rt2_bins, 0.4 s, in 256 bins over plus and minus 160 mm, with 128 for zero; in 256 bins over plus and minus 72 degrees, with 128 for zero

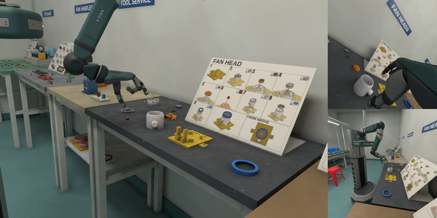R 457 39 123, 47 6 -88, 88 1 48, 52, tips 15 1 124, 15 92 126, 6 43 74. Base. Camera 321 -860 343, 26 93 -27, 97 -26 4

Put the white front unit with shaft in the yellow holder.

0 128 128 114 128 128 128 116 128 128 128 128 128 128 128 128 128 128 128 128
